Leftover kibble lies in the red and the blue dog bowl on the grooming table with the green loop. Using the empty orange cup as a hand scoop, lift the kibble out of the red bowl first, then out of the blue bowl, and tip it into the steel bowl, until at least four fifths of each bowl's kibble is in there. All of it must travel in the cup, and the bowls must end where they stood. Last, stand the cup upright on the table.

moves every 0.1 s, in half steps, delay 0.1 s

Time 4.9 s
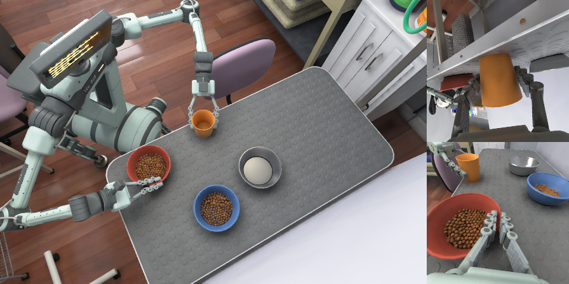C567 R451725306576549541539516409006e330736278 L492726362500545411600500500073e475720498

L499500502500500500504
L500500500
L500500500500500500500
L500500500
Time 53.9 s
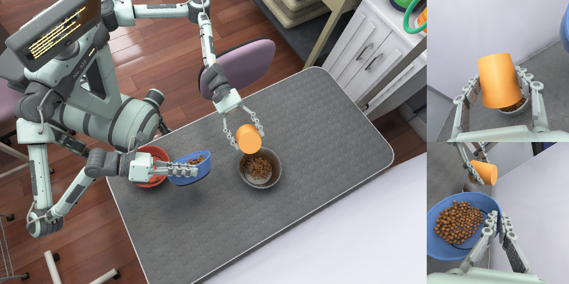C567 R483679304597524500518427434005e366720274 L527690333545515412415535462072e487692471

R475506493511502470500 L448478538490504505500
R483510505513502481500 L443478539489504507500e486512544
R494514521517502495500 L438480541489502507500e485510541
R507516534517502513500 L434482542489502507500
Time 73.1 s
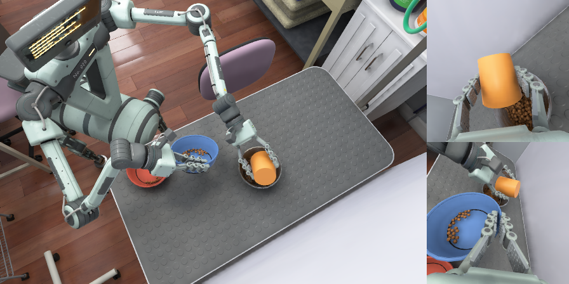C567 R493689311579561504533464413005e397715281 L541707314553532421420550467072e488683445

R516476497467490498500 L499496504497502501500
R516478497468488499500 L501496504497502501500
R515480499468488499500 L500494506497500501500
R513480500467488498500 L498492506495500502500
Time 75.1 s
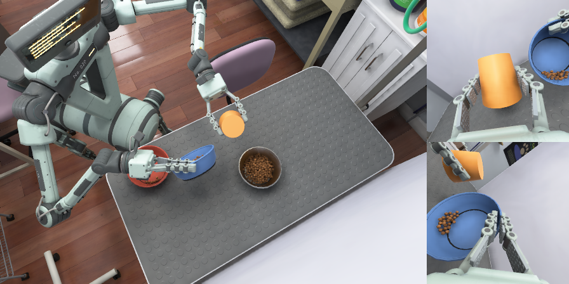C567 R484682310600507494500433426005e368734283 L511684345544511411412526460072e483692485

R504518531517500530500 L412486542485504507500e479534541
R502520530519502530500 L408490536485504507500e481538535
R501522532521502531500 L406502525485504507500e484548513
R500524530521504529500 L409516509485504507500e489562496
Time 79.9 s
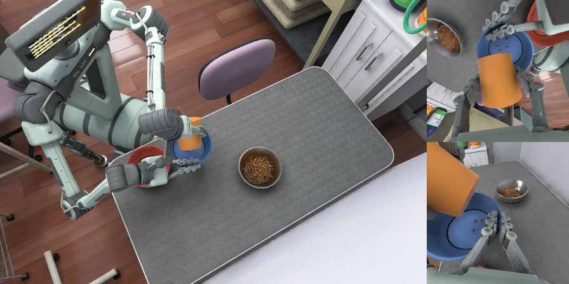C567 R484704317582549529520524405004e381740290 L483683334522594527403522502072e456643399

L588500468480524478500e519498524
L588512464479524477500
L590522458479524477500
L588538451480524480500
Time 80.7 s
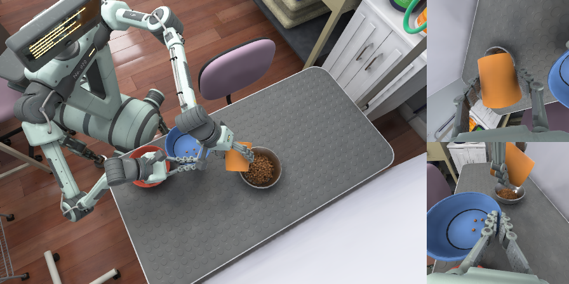C567 R484703317582551525520516403004e382738288 L521692316553584489419554522072e466651405

L568548461468512488500
L551538476463508495500e541528540
L534526489461504501500
L523518500461500503500
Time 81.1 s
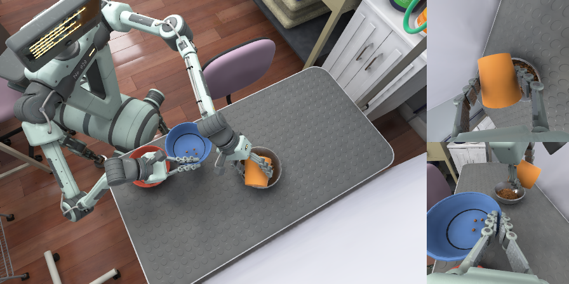C567 R484703316582551526520516403004e382738288 L536703308557573463426565514072e475660413

L516516502464500504500
L510510502479500505500
L503504499492500504500
hold
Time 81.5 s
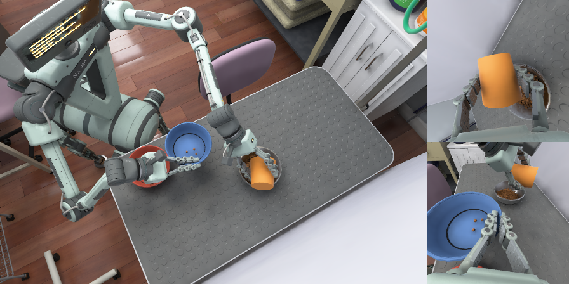C567 R485703317582551526520516403004e382738288 L540705308556566449424565500072e480663421

hold
hold
hold
hold
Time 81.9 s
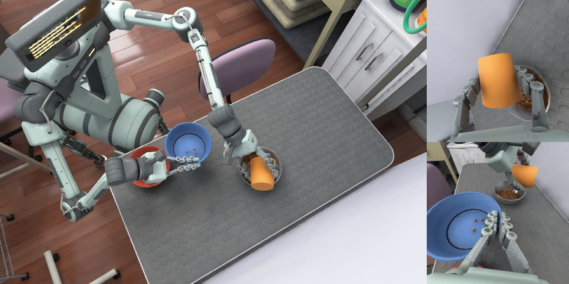C567 R484703317582551526520516403004e382738288 L539706308556565449424565500072e480663421

hold
hold
hold
hold
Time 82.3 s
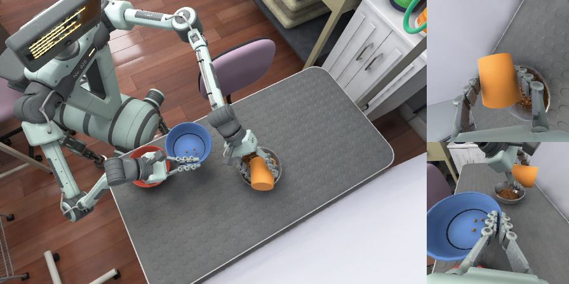C567 R484703317582551526520516403004e382738288 L539706308556566449424565500072e480663421

hold
hold
hold
hold
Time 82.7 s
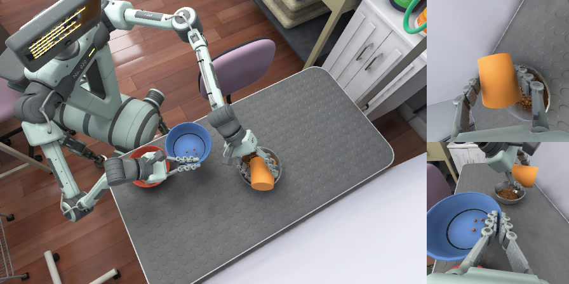C567 R484703317582551526520516403004e382738288 L539706308556565449424565500072e480663421

hold
hold
hold
hold
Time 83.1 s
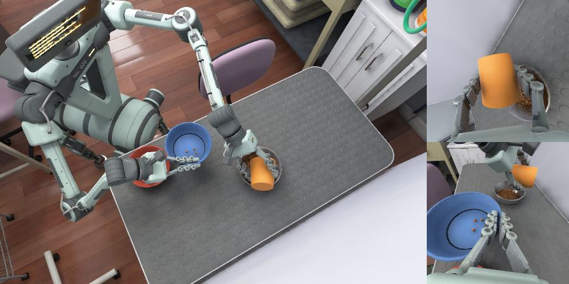C567 R484703317582551526520516403004e382738288 L539706308556566449424565500072e480663421

hold
hold
hold
hold
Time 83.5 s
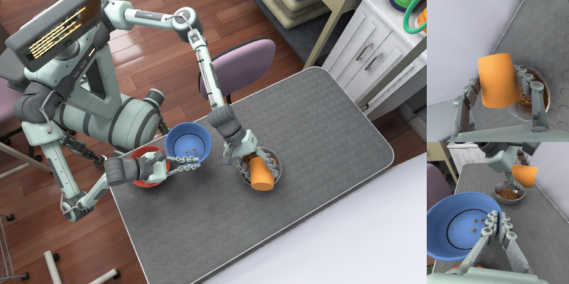C567 R484703317582551526520516403004e382738288 L539706308556566449424565500072e480663421

hold
hold
hold
hold
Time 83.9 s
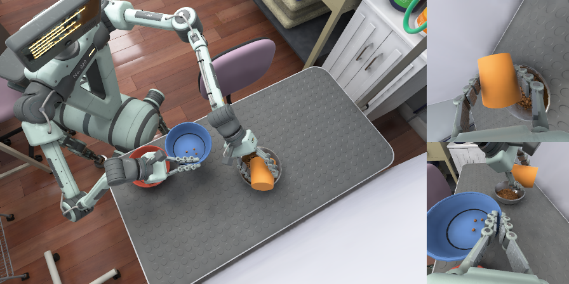C567 R484703317582551526520516403004e382738288 L539706308556566449424565500072e480663421

hold
hold
hold
hold
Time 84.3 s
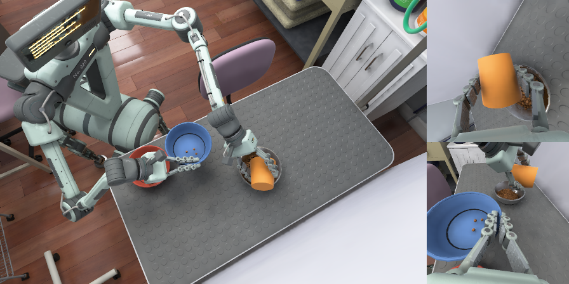C567 R484703317582551526520516403004e382738288 L539706308556566449424565500072e480663421

hold
hold
hold
hold
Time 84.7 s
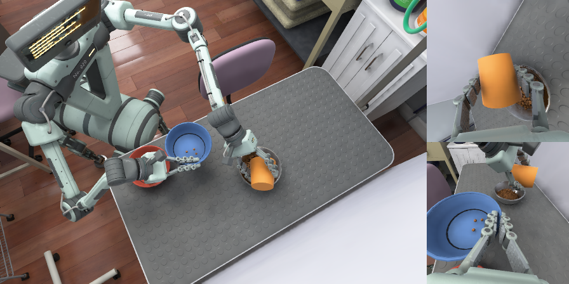C567 R484703317582551526520516403004e382738288 L539706308556566449424565500072e480663421

R512506473500502500500 L504502506485500501500
R526514441500504500500 L509502510470500502500
R533522421500506500500 L510504514463500503500
R537524411500506500500 L502502511462502505500
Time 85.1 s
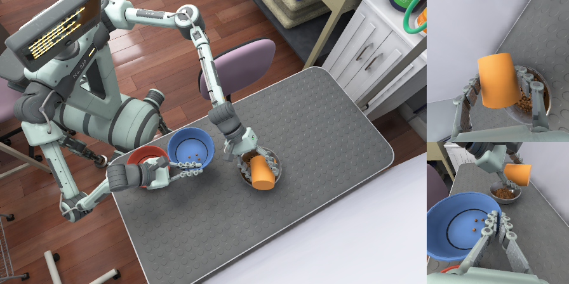C567 R488705308583551524518516403004e381737288 L541706310555557440423564490072e484667430

R538526409498506499500e504498499 L500500513462502505500
R538528409498508499500e510498502 L501502515464500506500
R539530410500508500500 L501504515464500506500
R539532412500508500500 L502502513467502503500
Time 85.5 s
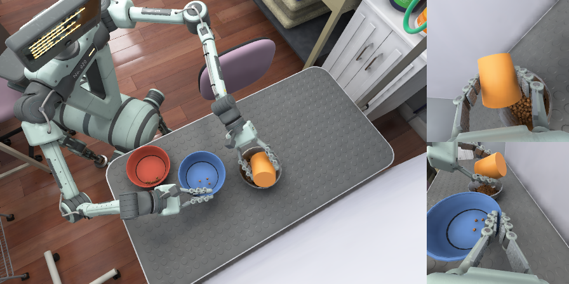C567 R496711290583551521515516402004e382737287 L541706312553542427421556475072e487674439

R533534421498508499500 L499490515490504492500
R527536431498506499500 L494478517515508482500e499458515
R519538447498506499500 L488474521527508478500e495424509
R515538465498508499500 L485482524529508479500
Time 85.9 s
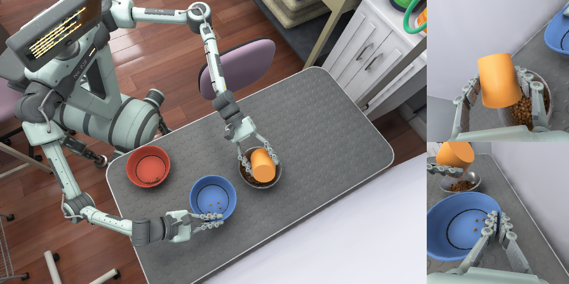C567 R504719273584551517510516402004e385734287 L540704316552533422423558473072e488678446

R508530484 L486488527529508479500
R502518494500502500530 L485488529527508478500
R500508500 L483490530527508478500
L483492530529510479500
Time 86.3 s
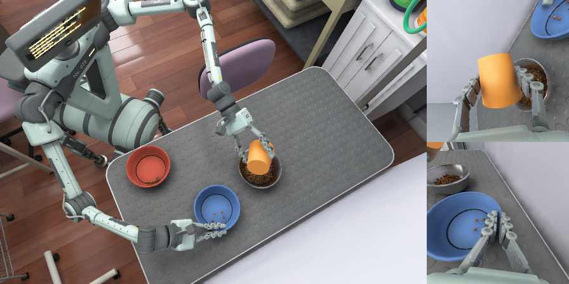C567 R506725267585551513507515401004e385736288 L536700322554541427435576495072e486662450

L483494528529510479500
L483496528527508478500
L483498530527508478500e485458507
R498496499 L485498531527508478500e483456506
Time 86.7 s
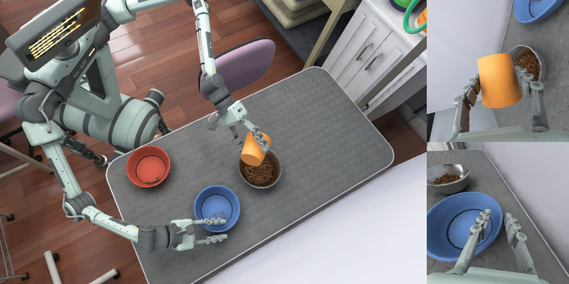C567 R506725268585551514507515401036e385736288 L532699329557547433450585517072e483652453

R496474499 L485498531527508478500
R492450499 L483500530527508478500
R482434498e507478488 L483502530529508479500
R472426496 L483502528529508479500
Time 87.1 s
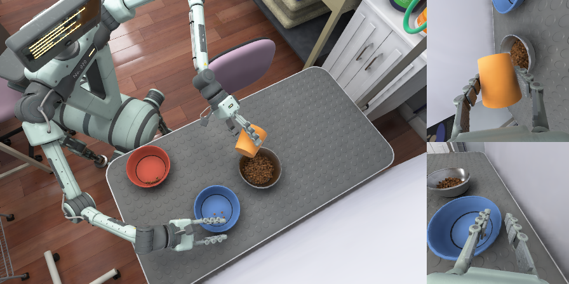C567 R504718268585551514507515401036e386733286 L529699336561550439467586538072e479644454

R462426493 L483504528527508478500
R458430493 L483506530527508478500
R455436494 L483506530527508478500
R453442494 L483506528527508478500
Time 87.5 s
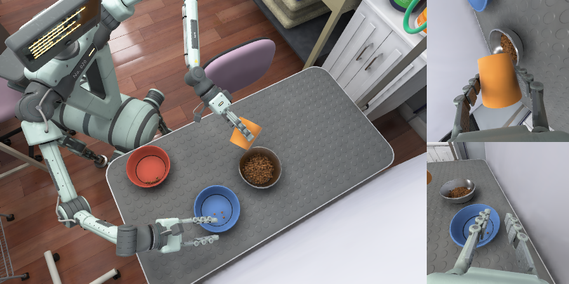C567 R497704266585551513506515401036e384728282 L525700342566552445482581555072e477639455

R456450492 L483510528529508479500e479470492
R462460493 L483512528529508479500
R478476496 L483512528527508478500e497496501
L486514527527508478500e503504503
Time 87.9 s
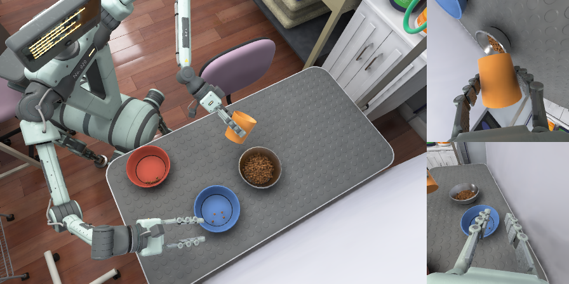C567 R486692264585551513507515401036e380722278 L521702349572551453501567574072e473634454

L488518526527508480500e503502499
L487518525527508478500e506510500
L485520524527508478500e506508496
L487524523527508478500e507510492
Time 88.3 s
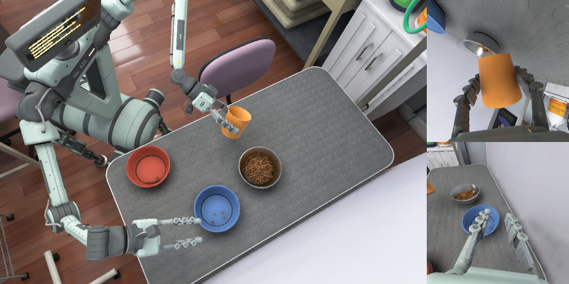C567 R486691264585551513507515401036e380722278 L518706354577548458515551585072e474635454

L489526519527508478500e510516489
L492530516527508478500e508514484
L493532514529508479500e514524484
L494530511527508478500e523538489
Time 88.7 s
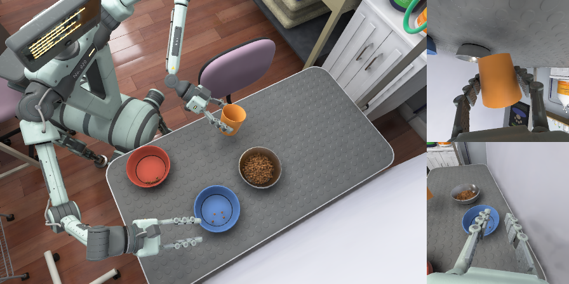C567 R486692265585551514507515401036e380723278 L516712359583542463529525592072e477640451

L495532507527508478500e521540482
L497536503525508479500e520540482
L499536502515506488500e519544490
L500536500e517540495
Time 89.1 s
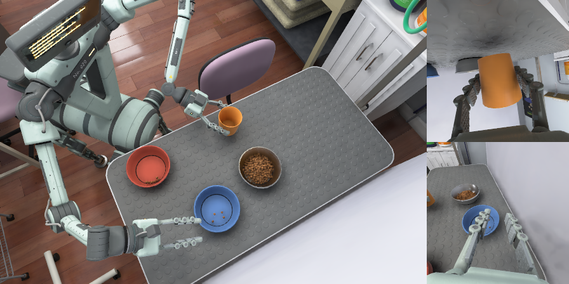C567 R486692265585551514507515401036e380723278 L515719360586536465536503593072e480647448

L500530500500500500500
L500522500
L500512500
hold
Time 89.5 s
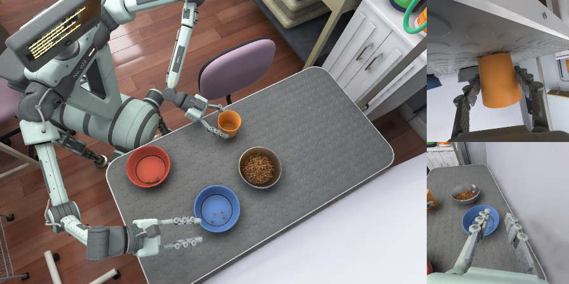C567 R486692265585551513507515401036e380722278 L515726360587536465537501593072e483653447

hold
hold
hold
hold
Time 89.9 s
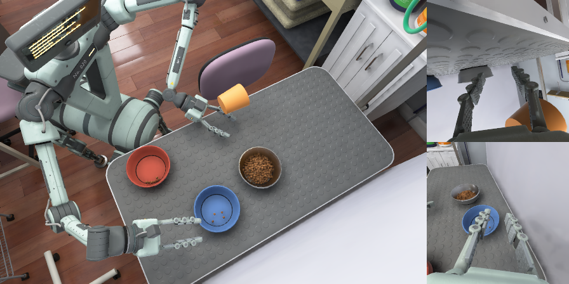C567 R486692265585551514507515401036e380722278 L515726360587536465537501593063e483653447

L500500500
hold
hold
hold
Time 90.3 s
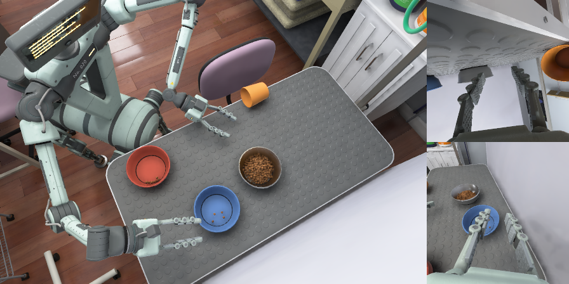C567 R486692265585551514507515401036e380722278 L515726360587536465537501593063e483653447

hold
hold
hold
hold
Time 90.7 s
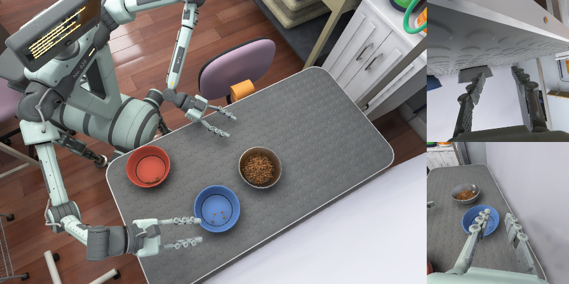C567 R486692265585551514507515401036e380722278 L515726360587536465537501593063e483653447

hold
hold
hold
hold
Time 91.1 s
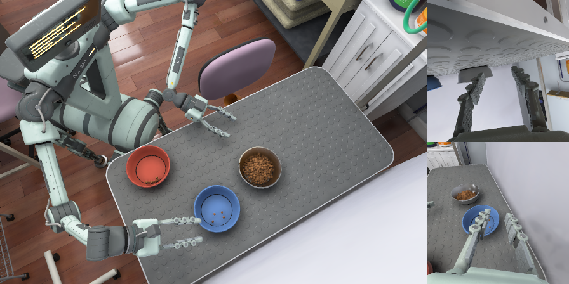C567 R486692265585551514507515401036e380722278 L515726360587536465537501593063e483653447

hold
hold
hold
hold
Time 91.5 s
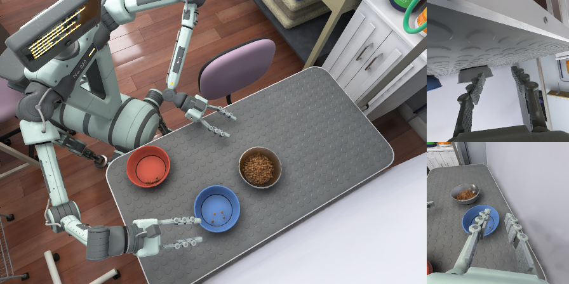C567 R486692265585551514507515401036e380722278 L515726360587536465537501593063e483653447

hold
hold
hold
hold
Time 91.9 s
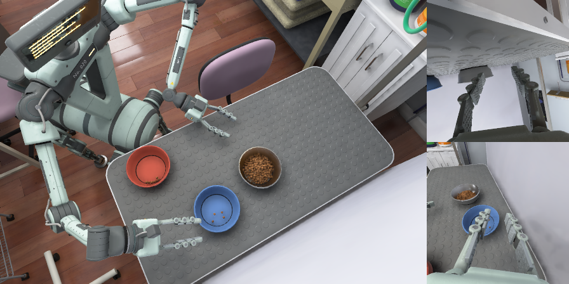C567 R486692265585551514507515401036e380722278 L515726360587536465537501593063e483653447

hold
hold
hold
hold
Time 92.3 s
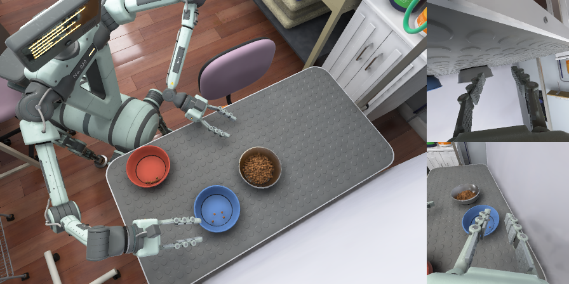C567 R486692265585551514507515401036e380722278 L515726360587536465537501593063e483653447

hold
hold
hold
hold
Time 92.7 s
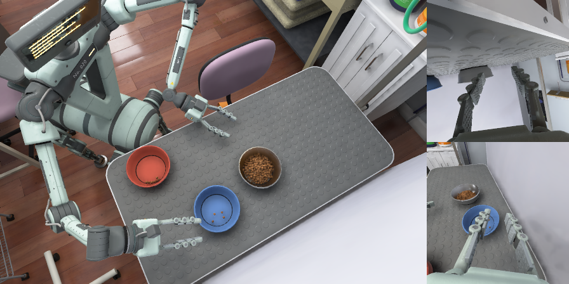C567 R486692265585551514507515401036e380722278 L515726360587536465537501593063e483653447

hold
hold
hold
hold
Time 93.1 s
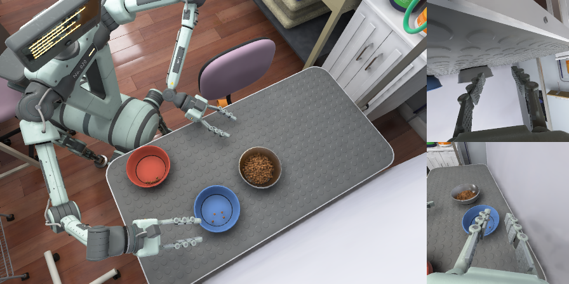C567 R486692265585551514507515401036e380722278 L515726360587536465537501593063e483653447

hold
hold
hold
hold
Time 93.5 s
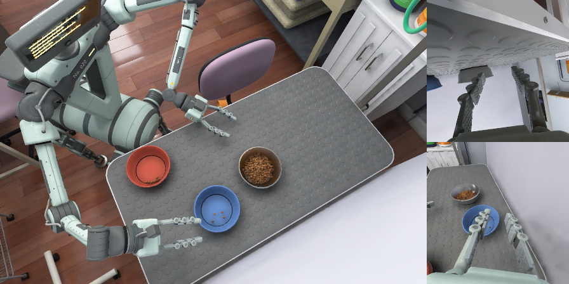C567 R486692265585551514507515401036e380722278 L515726360587536465537501593063e483653447

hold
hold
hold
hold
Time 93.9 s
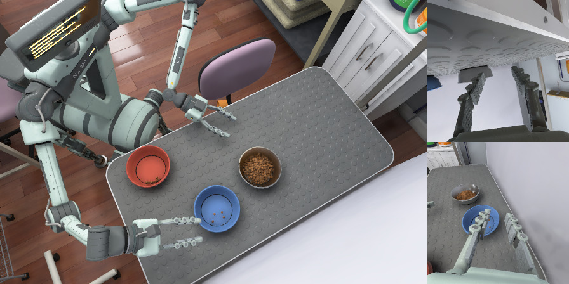C567 R486692265585551514507515401036e380722278 L515726360587536465537501593063e483653447

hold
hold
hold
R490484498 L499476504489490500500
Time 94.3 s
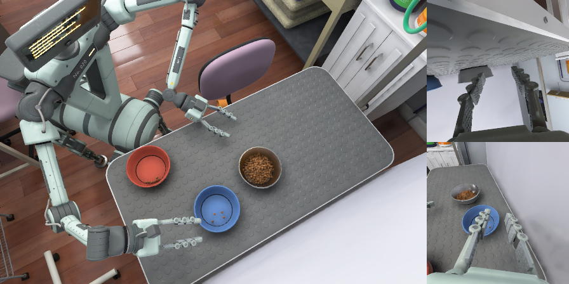C567 R486692265585551514507515401036e380722278 L515726360587536465537501593063e483653447

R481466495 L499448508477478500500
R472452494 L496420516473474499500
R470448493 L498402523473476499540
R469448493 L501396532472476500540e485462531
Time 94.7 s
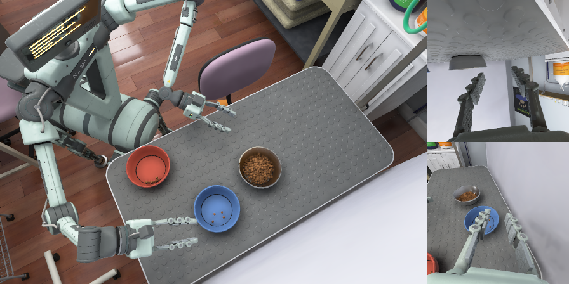C567 R482684264585551513507515401036e379717275 L514713363591530473523516596063e482650450

R469448493 L503398539472476500540
R469446493 L502404546475476499540
R468446495e503470491 L503408555475474499540
R468448495e505470491 L506414564473474499540
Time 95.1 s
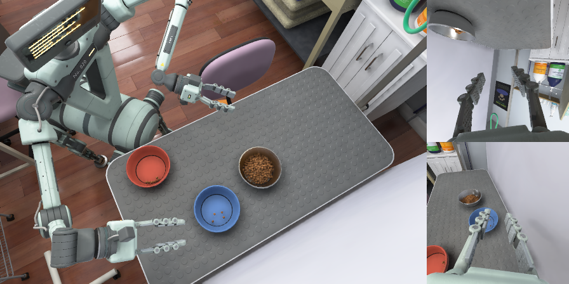C567 R475672262585551513507515401036e379710273 L514690372595526485505536593071e478642459

R470448493 L507420573473474499539
R470446493 L510430583473474499500
R469446493 L512440590473474499500e481492570
R469448493 L512452594475476499500e479498573
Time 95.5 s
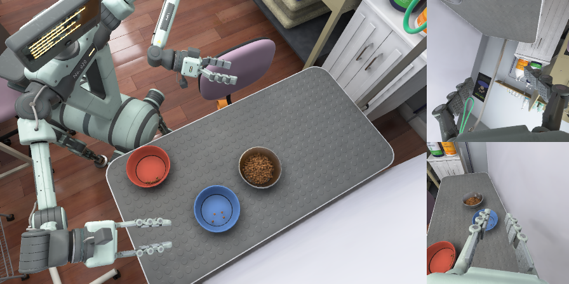C567 R468660260585551514507515401036e379702270 L516673389597524498488555582116e474640474

R470448493e491458490 L513464598475476499500e481510576
R470446493e479452488 L513480605475474499500e481520576
R469446493e476452489 L514492607473474499500e479528575
R470450493e479456492 L514506607473474499500
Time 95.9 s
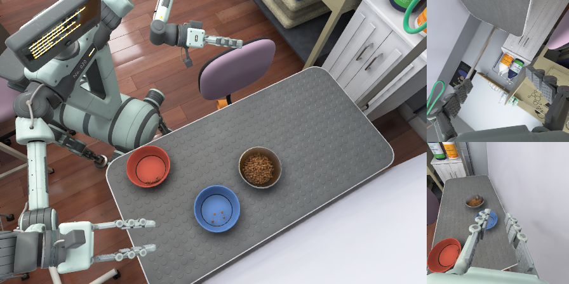C567 R461648259585551514507515401036e376692268 L519667412596525511474571566116e470644492

R474456495e487462495 L515518605474474501500
R478462496e484468496 L513532603474474501500
R482470496e481470495 L510542600475474499500
R488482498 L510552595475474499500
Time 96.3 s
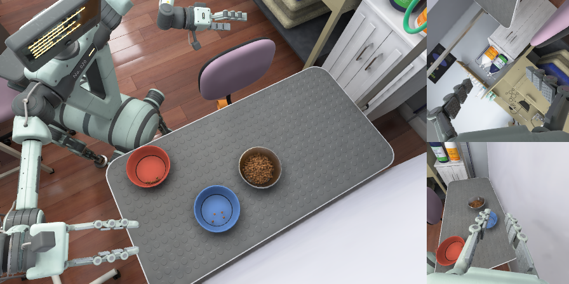C567 R456639258585551514507515401036e374686267 L521670433593528522465581546116e465652504

L510560589474474501500
L510568583474474501500
L507574579474476501500
L505580574474476501500
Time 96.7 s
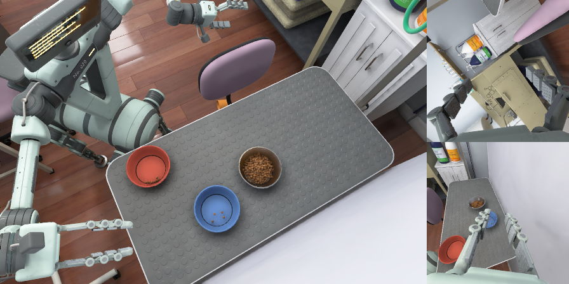C567 R454637257585551514507515401036e372684267 L524686455587535535458589518116e457668520

L504582570473474499500
R501500498 L504586563473474499500
L504590559474476501500
L501592556474476501500
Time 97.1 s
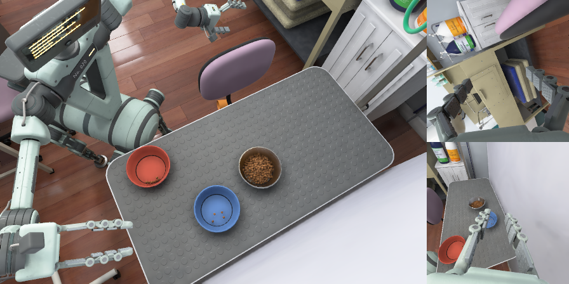C567 R454637257585551514507515401036e372684267 L525705471580542543457590491116e450678527

L500596553474476501500
L500598547474476501500
L499598542472476500500
L498600540472476500500
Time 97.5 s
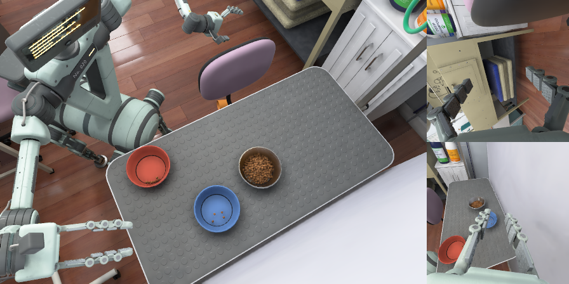C567 R454637257585551514507515401036e372684267 L525726482571552547462585465116e445683530

L499602538474476501500
L498602533474476501500
L498602529472476500500
L496604528472476500500
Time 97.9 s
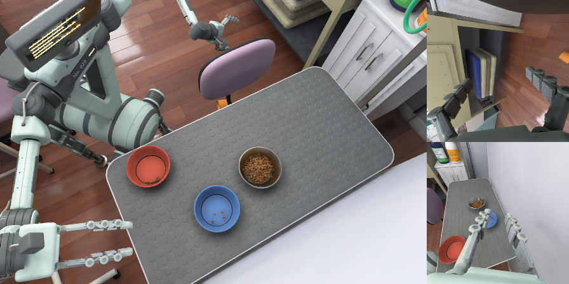C567 R454637257585551514507515401036e372684267 L525746489563560549470577444116e445684530

L495606526472476500500
L494604521472476500500
L495604519472478500500
L494606517472478500500
